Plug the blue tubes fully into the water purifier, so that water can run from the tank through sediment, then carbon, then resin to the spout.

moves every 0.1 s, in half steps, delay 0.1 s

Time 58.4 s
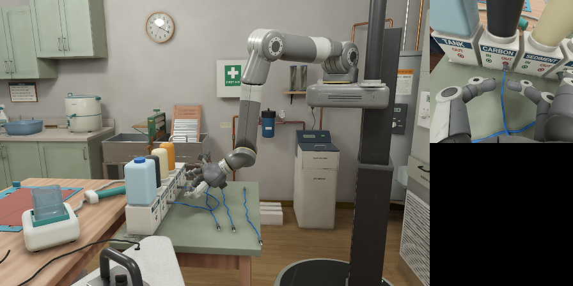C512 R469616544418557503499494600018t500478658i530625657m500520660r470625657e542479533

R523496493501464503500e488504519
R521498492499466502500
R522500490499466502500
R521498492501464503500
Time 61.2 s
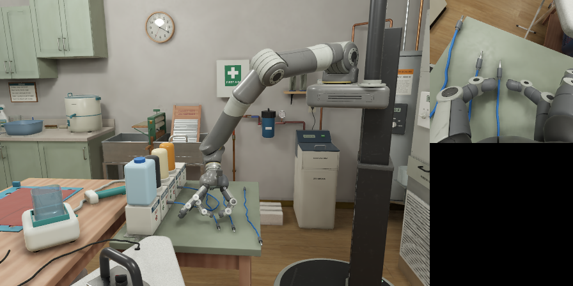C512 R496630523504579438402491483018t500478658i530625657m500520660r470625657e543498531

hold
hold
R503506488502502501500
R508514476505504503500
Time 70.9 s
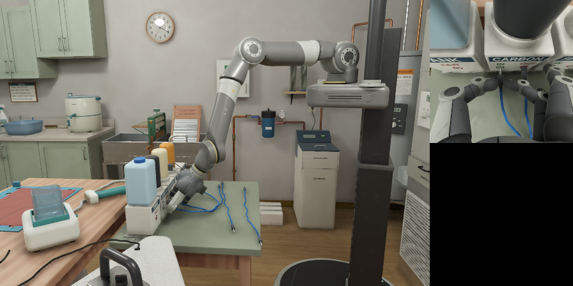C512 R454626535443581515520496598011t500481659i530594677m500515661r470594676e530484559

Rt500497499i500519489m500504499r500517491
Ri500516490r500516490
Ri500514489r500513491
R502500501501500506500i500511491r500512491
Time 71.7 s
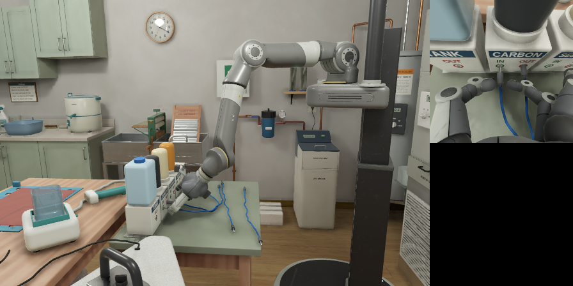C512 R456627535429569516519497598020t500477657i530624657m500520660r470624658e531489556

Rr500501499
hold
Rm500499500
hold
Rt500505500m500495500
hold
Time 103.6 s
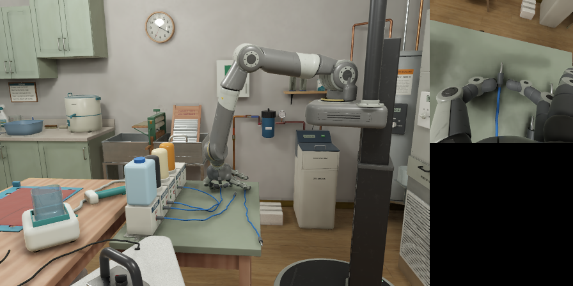C512 R504636617508581559600490499016t500479658i530623658m500519660r470628654e530488568

Rm500495500r500497503
Rt500504500m500494499
Rt500504500m500495500
Rm500495500
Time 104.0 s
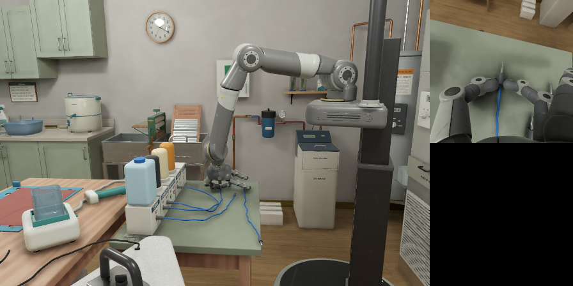C512 R504636617509581558599490499007t500483658i530623658m500513660r470627654e530488568

Rt500501499i500501499m500496498
Rt500501498i500499501m500495496r500495505
Ri500498502r500494505
Ri500498502r500493506
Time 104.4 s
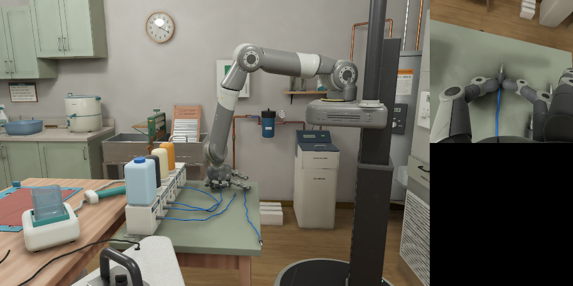C512 R504636617509581558599490499006t500483657i530623659m500512660r470627655e530488568

Rt500504499i500497502m500494497r500493506
Ri500497502m500493497r500493506
hold
Rt500505498i500501499m500492496r500493506
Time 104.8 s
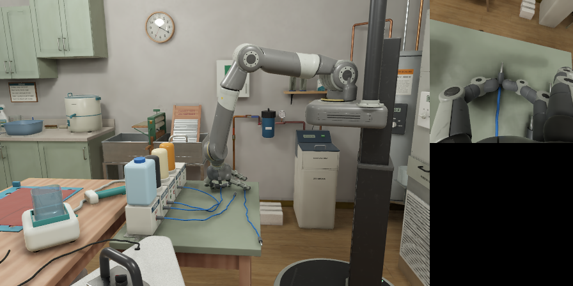C512 R504636617509581558599489499006t500483658i530615665m500512660r470625656e530488568

Rt500506497i500503498m500490495r500493506
R500502500
R501492498t500507497i500502498m500489494
R501476494505496503500
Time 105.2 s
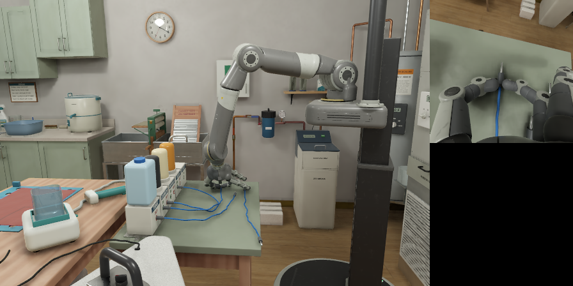C512 R504636617509581558599489499006t500483658i530615665m500512660r470623658e530487568

R501456484511488502500t500508496m500487493r500492506
R501448475515480502500i500501499m500486492r500492506
R501454468518474502500t500509496i500501499r500492506
R501466465518472502500t500509495i500500499m500485491r500492505
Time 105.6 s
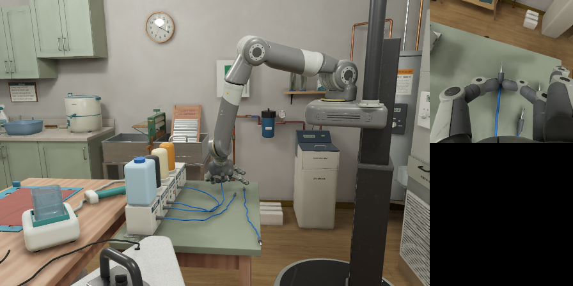C512 R504626612499575566599490513005t500483658i530610669m500512661r470613666e535481554

R499476464518470502500t500508496i500499500m500486492r500492505
R500482462515470502500t500506496m500489493r500492505
R500486462514470504500t500507496i500502498m500488493r500492505
R497488463514468504500r500492505
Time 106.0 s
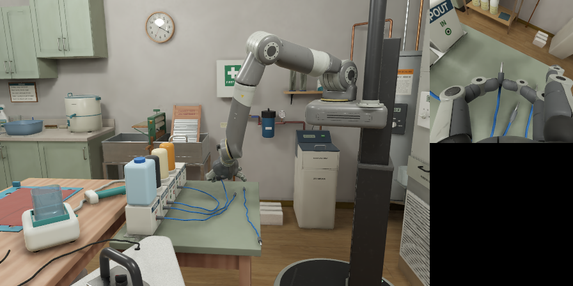C512 R503621605484568572594489532005t500483658i530603673m500512661r470605671e541481540

R494490464512468503500m500487493r500492504
R493492462511468505500m500489493
R490494463508466505500
R487496464505466503500m500488493r500497501e556528433
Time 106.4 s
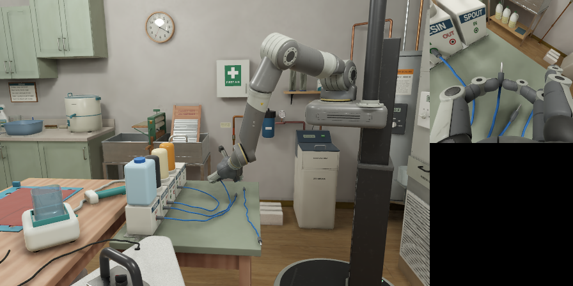C512 R501619596463560571584488553005t500483658i530602674m500512661r470597676e551485523

R484496464503466502500e551526445
R483498463502466501500
R480500464500466500500
R476502464498464499500
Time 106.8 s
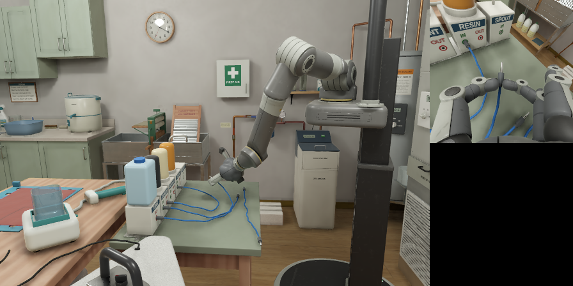C512 R496618587444559558565488575005t500483658i530602674m500512661r470594676e563490510

R475506465498464496500m500487492
R470508465496466495500t500509495m500485491
R465510466495466492500t500510494m500483489
R456514468496466491500t500511494m500481488
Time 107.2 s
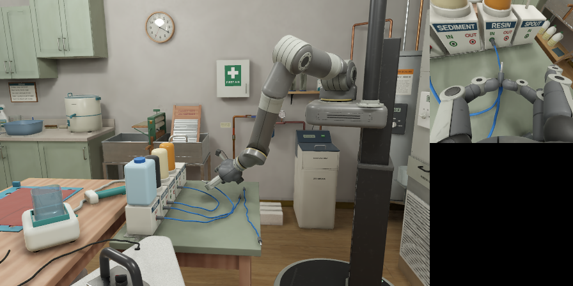C512 R490620580434561543545488588005t500483658i530602674m500512661r470594676e560489513

R441520473495468490500t500513492m500479486
R431524478495474490500t500514492m500478485
R434526489496484488500
R450520497496492491500e471508536
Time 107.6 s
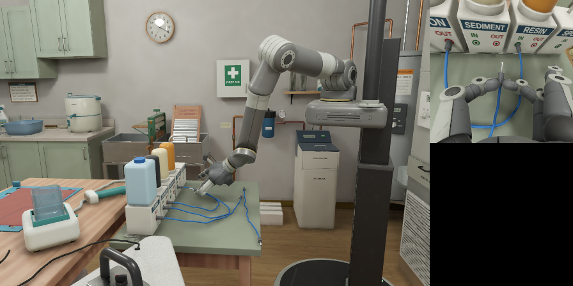C512 R477625574431568526525487596005t500484658i530602674m500512661r470594676e550487524

R474508500498496496500
hold
Rt500511493i500506496m500480487
R499500502t500508495i500505497m500486491r500498501
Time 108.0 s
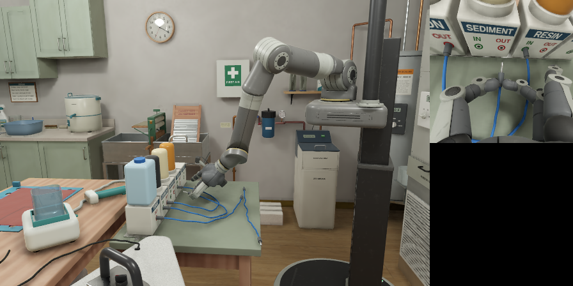C512 R472627573433570524522488597005t500484658i530602674m500512661r470594676e546488528

R496500502t500506496m500488493
R491502504500498500500i500505497r500499500
R482502506500496500500r500501500
R480502506500494500500i500503498
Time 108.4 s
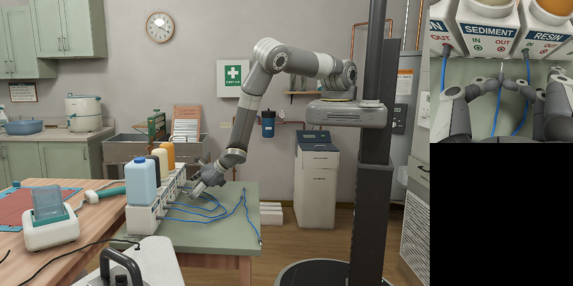C512 R471627574433570523521488597005t500483658i530605672m500512661r470593677e545488529

R480500506499494502500
R480500506499494502500
R481502504
R483502504500496500500
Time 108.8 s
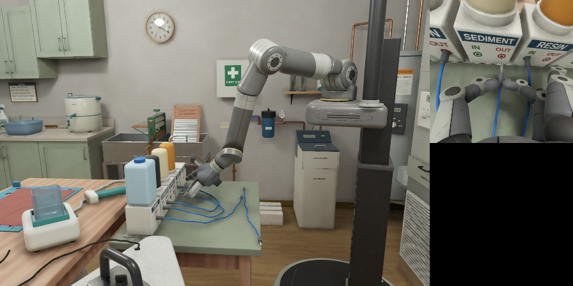C512 R466628575431570520517488598005t500483658i530605672m500512661r470594677e543489534

R487502501500498500500
R489502503
R490504501
R492504502
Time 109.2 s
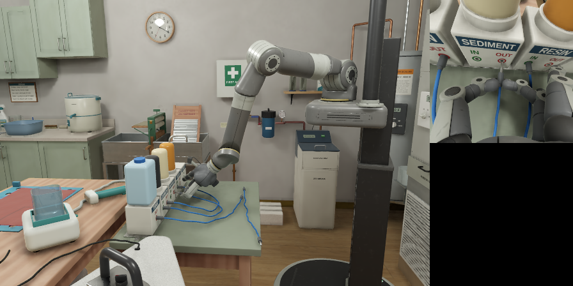C512 R463628576431570520516488598005t500483658i530605672m500512661r470594677e541490536

R494500501498500499500
R493492500494504491500
R494488501490506486500
R496488502489506484500t500507496m500487492r500500499
